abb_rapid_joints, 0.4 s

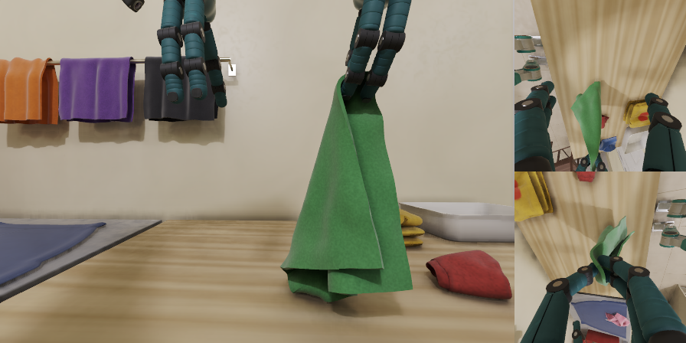R joints 151 70 -87 115 114 -81 -102, 451 -83 1056, 25 15 -96, -97 3 -25, 0, tips 0 -8 146, 12 4 147, -12 4 147. L joints 149 70 -84 115 -67 85 78, 452 98 1055, 25 -11 -96, 97 3 24, 126, tips 0 75 145, 12 -74 147, -12 -74 147. Torso joints 362. Base. Head 6 0. Camera 182 9 956, 100 10 0, 10 -100 0
T_ROB_R: MoveAbsJ [151.5,69.9,-86.9,115.1,114.0,-80.6,-101.8], vmax, fine, tool0;
T_ROB_R: g_MoveTo 0.0;
T_ROB_R: Set_thumb [0.0,-8.1,146.2];
T_ROB_R: Set_index [11.5,4.2,147.2];
T_ROB_R: Set_middle [-11.5,4.4,147.3];
T_ROB_L: MoveAbsJ [148.9,70.2,-83.8,114.8,-67.2,85.2,78.3], vmax, fine, tool0;
T_ROB_L: g_MoveTo 126.1;
T_ROB_L: Set_thumb [0.0,75.5,145.5];
T_ROB_L: Set_index [11.5,-73.7,146.9];
T_ROB_L: Set_middle [-11.5,-73.9,146.7];
Set_torso [361.8];
Set_base [0.0,0.0,0.0];
Set_head [5.6,0.0];

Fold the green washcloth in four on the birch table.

T_ROB_R: Set_thumb [0.0,9.7,137.1];
T_ROB_R: Set_index [11.5,-9.9,140.0];
T_ROB_R: Set_middle [-11.5,-9.4,140.5];
T_ROB_L: Set_thumb [0.0,75.6,145.2];
T_ROB_L: Set_index [11.5,-74.0,146.8];
T_ROB_L: Set_middle [-11.5,-74.0,147.0];
Set_base [0.3,0.0,0.0];
